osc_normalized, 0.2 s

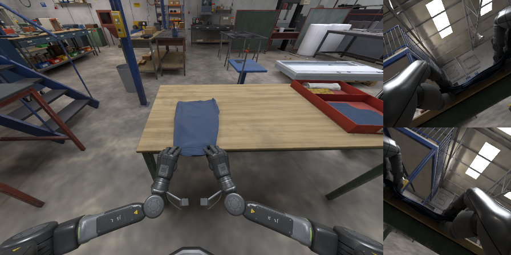R 524 -74 809, 90 28 -34, 33 10 94, 1, tips 16 38 125, 22 54 127, 5 55 126, -13 49 121, -27 49 110. L 522 58 808, 91 -24 -34, -33 7 -94, 1, tips 16 -40 125, 23 -56 127, 9 -56 127, -13 -48 121, -28 -49 109. Base. Camera 161 -1 1274, 75 -1 -66, -1 -100 0

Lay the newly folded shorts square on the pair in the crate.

[0.012, -0.002, 0.049, 0.002, 0.053, -0.001, 1.00, 0.000, 0.000, 0.000, 0.000, 0.000, 0.000, 0.001, -0.008, -0.002, 0.000, 0.000, 0.000, 0.000, 0.000, 0.000, 0.007, 0.002, 0.046, -0.003, 0.054, 0.002, 1.00, 0.000, 0.000, 0.000, 0.000, 0.000, 0.000, 0.000, 0.000, 0.000, 0.000, 0.000, 0.000, 0.000, 0.000, 0.000, 0.000, 0.000, 0.000]
